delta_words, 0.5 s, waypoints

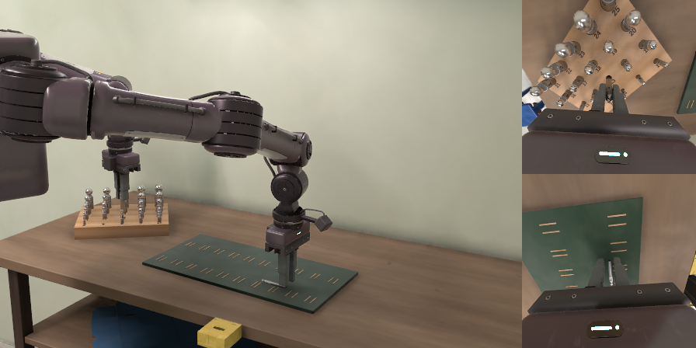R 64 552 1226, 0 100 0, -54 0 -84, 16. L -370 489 1609, 0 100 0, 74 0 -67, 12. Base. Camera 586, 0 25 97, 100 -2 0

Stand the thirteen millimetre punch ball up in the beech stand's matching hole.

R left 2 down 4 away 1 L down 12 close 12 B500500500
